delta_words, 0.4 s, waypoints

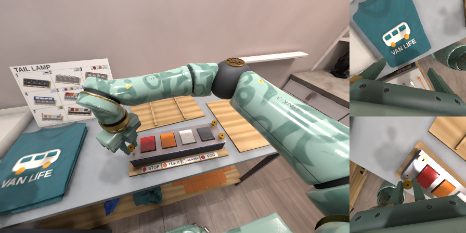R -152 360 204, 1 100 1, 47 -1 88, 25. L -507 254 113, 0 100 0, 89 0 -46, 110. Base. Head -14 46. Camera 1269, 0 72 70, 100 0 0

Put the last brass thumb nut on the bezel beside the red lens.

R left 2 down 9 near 1 tipaway 0 close 10 L right 1 B500500500
